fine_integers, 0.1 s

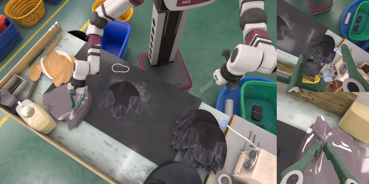R 352 -663 32, 60 -42 -68, -57 -82 0, 5. L 523 -62 307, 0 0 -100, 0 100 0, 100. Camera 737 -430 993, -36 10 -93, 25 97 0
35175,-66273,3204,25574,-8025,11195,464,52302,-6244,30658,6,-31410,30,10000

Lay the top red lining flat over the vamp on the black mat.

35265,-64794,5908,25604,-8039,11182,644,52312,-6378,30670,-2,-31412,13,10000
